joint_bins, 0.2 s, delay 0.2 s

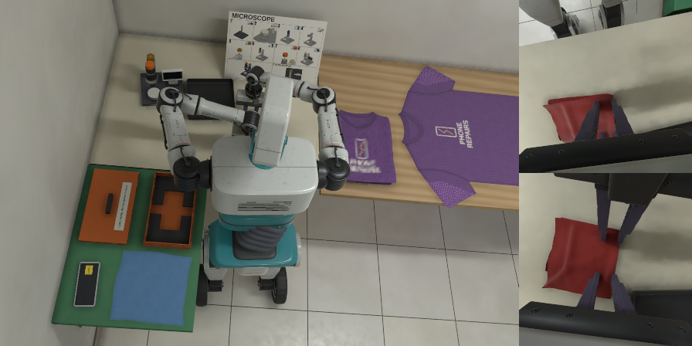R joints 88 5 -106 63 -73 81 63, 474 -4 17, -21 3 -98, 13 99 0, 28. L joints 85 16 -103 115 -113 79 95, 375 10 17, 21 -3 -98, 13 99 0, 28. Torso joints 337. Base. Camera -706 199 1789, 47 -12 -88, -5 -99 10

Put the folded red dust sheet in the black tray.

128 127 128 127 128 129 125 36 128 128 128 128 128 129 129 35 128 128 128 128
